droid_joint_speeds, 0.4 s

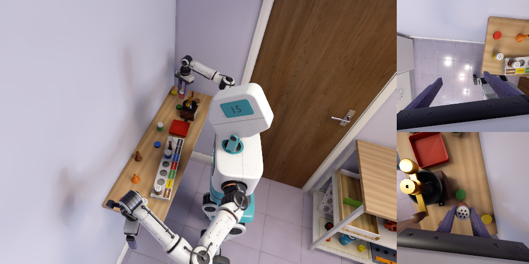R joints 73 87 -62 66 -89 98 -76, 369 -655 100, 7 9 -99, 82 -57 0, 41. L joints 117 62 -92 92 104 -111 33, 441 370 235, 0 0 -100, 0 -100 0, 128. Torso joints 385. Base. Camera 258 752 1335, -2 -65 -76, -99 -7 9

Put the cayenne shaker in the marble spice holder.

[0.01, -0.15, 0.09, 0.60, 0.01, 0.06, 0.75, 0.74, 0.00, 0.00, 0.00, 0.00, 0.00, 0.00, 0.00, 0.00, 0.000, 0.000, 0.000, 0.000]
